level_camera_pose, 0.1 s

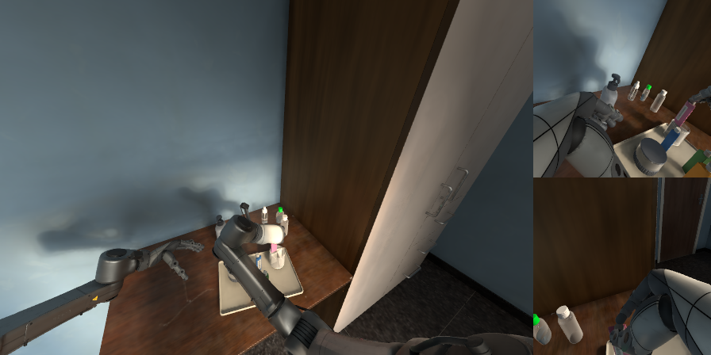R 32 557 540, 6 77 64, 100 1 -10, 2, tips 16 38 134, 18 63 135, 7 49 67, -11 47 60. L -272 599 442, 82 57 -9, -10 0 -99, 104, tips 9 10 133, 25 -112 135, 6 -113 135, -11 -113 131. Base. Camera 742, 0 48 88, 100 0 0
R508639385506577564600501490002t500500500i500500500m500500500r500500500 L432650360582557491490500401104t500500500i500500500m500500500r500500500 B500500500

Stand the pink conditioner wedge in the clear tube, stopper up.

R508643385506577564600501490000t501516495i502484494m500499500r500499500 L432650360581557491490499401104
